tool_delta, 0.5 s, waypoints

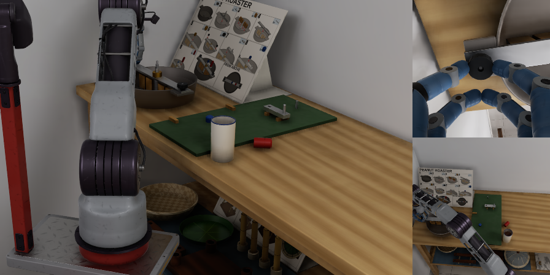R -229 567 1995, -7 100 -3, 45 1 -89, 24, tips 19 -20 146, 18 20 146, -18 7 142, -18 -7 142. Camera 656, 1 38 92, 100 -2 0

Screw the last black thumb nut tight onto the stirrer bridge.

R505511500493501420504t500498500i500503500m500503500r500498500
